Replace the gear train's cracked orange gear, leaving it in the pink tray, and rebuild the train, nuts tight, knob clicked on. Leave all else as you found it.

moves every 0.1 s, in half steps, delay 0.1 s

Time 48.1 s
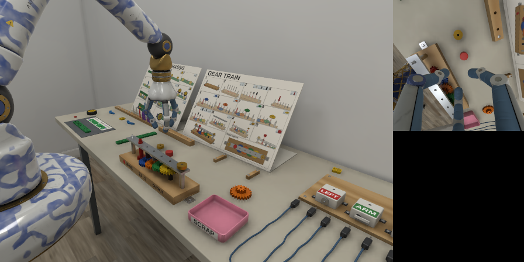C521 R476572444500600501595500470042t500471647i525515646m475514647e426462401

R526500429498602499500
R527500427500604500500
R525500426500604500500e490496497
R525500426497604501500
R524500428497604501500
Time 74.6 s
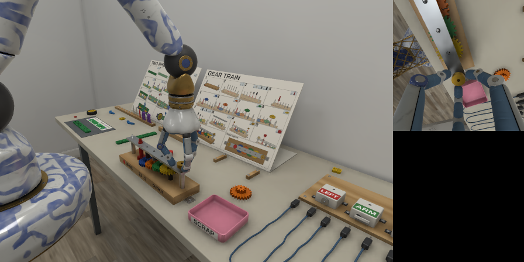C521 R493577393500600500596500473033t500475647i521512646m479512647e442455373

R500500500498606499500
R500500500498608499500
R500500500500608500500
R501498498500606500500
R500498500498606499500
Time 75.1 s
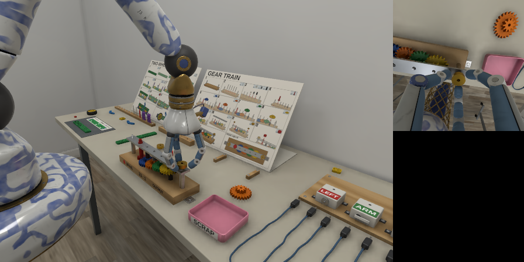C521 R493578393499600500527501404033t500475647i521512646m479512647e440456379

R500500500498608499500
R500502500498608499500
R500500500498606499500
R500500500499606497500
R500500500499608497500
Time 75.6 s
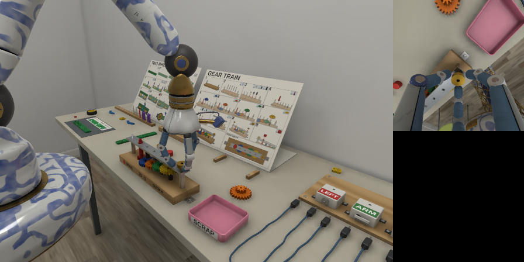C521 R493578393500600500433500426033t500475647i521512646m479512647e437457387

R500500500500600500500
R500500500500562500500
hold
hold
hold
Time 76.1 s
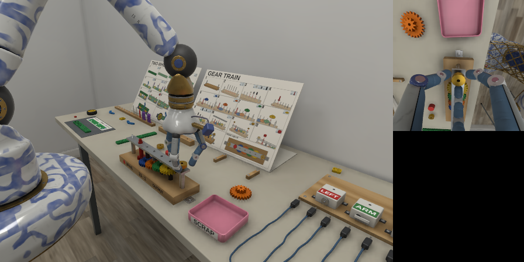C521 R493578393500600500403500476033t500475647i521512646m479512647e434459392

Rt500503500i498499500m504498499
Rt500505500i496497500m505497499
Rt500505500m505497500
Rt500505500i496497500m504498500
Rt500501500i496498500m500501500
Rt500504498i495497498m506497497
Rt500508496i492495495m511494494
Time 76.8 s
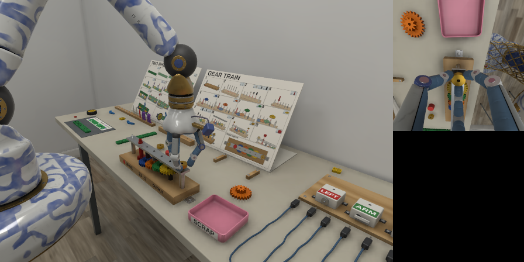C521 R493578393500600500403500475023t500480647i516509647m483510647e434459392

Ri492495495m511493494
R500500500500494500500m510494495
R500498500500454500500i492496496
R500498500500412500500
R500498500500394500500t500508497m511494495
R498498499501390503500t500509496i490495495m512493494
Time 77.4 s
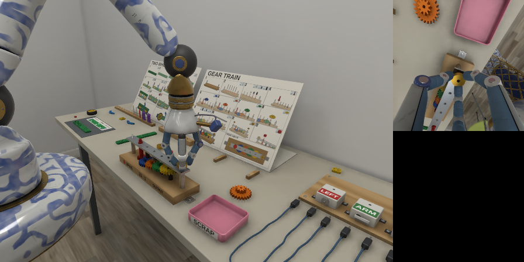C521 R493578393500600500423500436022t500481646i516509646m483509646e435458389

R498500499501390503500t500510495i489494494m513492493
R498500499500390500500t500511495i488494494m514492493
R498498499500390500500
R498498499502390501500m514493493
R498498499502390501500
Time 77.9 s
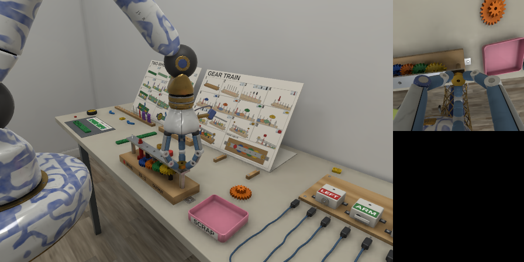C521 R493578393500600500516500401022t500481646i516509646m483509646e438456382

R498498499502390501500
R498500499500390500500
R499498497500390500500
R499498497501390503500
R501500498501390503500
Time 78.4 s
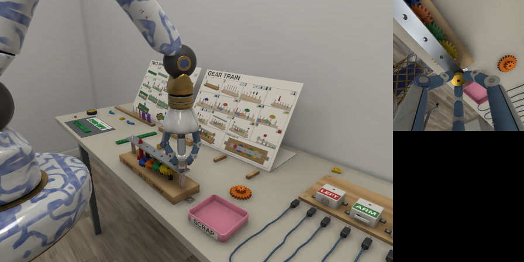C521 R493578393500600500594500465022t500481646i516509646m484510646e441455375

R501500498500390500500
R500498500500390500500
R500498500502390501500
R501500498502390501500m513491493
R500498500500390500500
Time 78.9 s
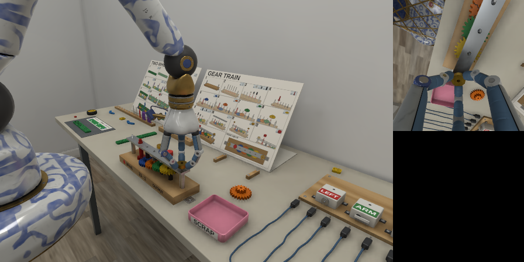C521 R493577393500600500578500563022t500481646i516509646m484509646e444455370

R500498500500392500500
R500500500500390500500
R500498500502390501500
R500498500502390501500
R500500500500390500500
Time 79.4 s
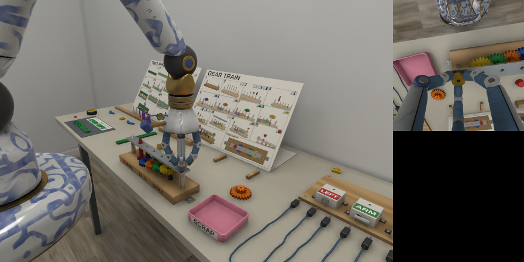C521 R493577393500600500485500599022t500481646i516509646m483509646e447455364

R500498500500390500500
R502498501500390500500
R502498501502390501500
R499498502502390501500
R499500502501390498500
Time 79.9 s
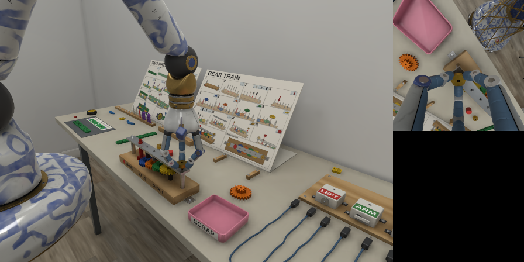C521 R493577393499600500407499536022t500481646i516509646m483509646e450456358

R500500500501390498500
R500500500502390501500
R499500502502398501500e519514465
R499496502500438500500
R500494500500478500500e504504481
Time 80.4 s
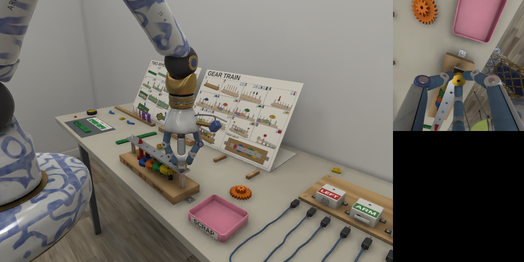C521 R493577393500600500418500443022t500481646i516508646m484509646e454459350

Rt500509496i489497495m511493494
R500498500t500507497i491498496m509493495
hold
hold
R500488500500504500500m510494495
